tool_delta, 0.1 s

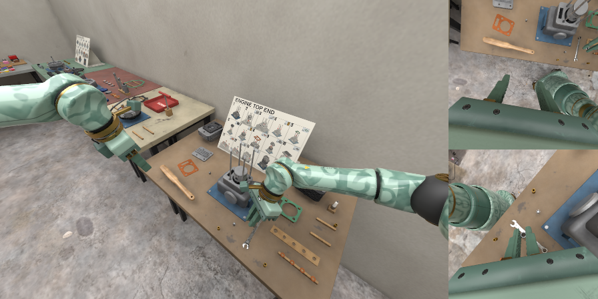R 90 550 264, -35 92 -20, -26 11 96, 12. L -238 339 335, 18 97 19, 72 0 -70, 55. Base. Head 0 41. Camera 640, 0 66 75, 100 0 0

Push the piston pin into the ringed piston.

R544523496496463494488 L500500500500500500500 B500500500
